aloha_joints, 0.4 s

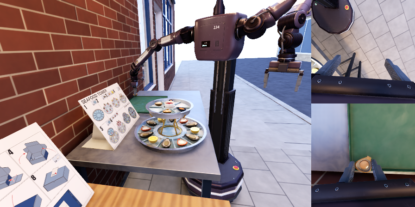R joints 51 78 -121 40 -27 39 126, 211 -760 57, 1 0 -100, 73 68 0, 41. L joints 25 134 -54 143 -47 9 117, 213 411 278, 0 0 -100, 0 100 0, 110. Torso joints 846. Base. Camera 1156 541 482, -65 -69 -33, -72 70 -5
[0.444, 2.335, -0.951, 2.497, -0.828, 0.152, 2.035, 1.00, 0.896, 1.367, -2.109, 0.698, -0.467, 0.678, 2.195, 0.37, 0.846, 0.000, 0.000, 0.000]

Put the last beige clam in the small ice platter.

[0.443, 2.334, -0.949, 2.497, -0.829, 0.153, 2.036, 1.00, 1.038, 1.444, -2.111, 0.771, -0.626, 0.627, 2.064, 0.33, 0.846, 0.000, 0.000, 0.000]
